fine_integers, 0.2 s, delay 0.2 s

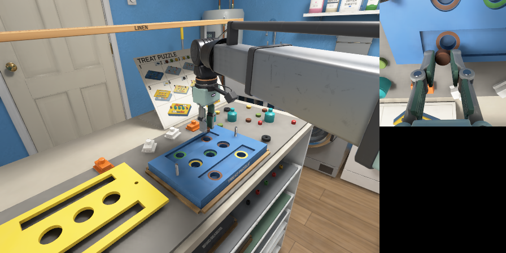R 747 -307 78, 0 0 -100, 0 100 0, 21. Camera 355 143 387, 64 -61 -46, -71 -71 -4
74672,-30701,7794,65,31398,-45,2117

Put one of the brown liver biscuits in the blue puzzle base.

74163,-30138,7594,57,31408,-12,2017
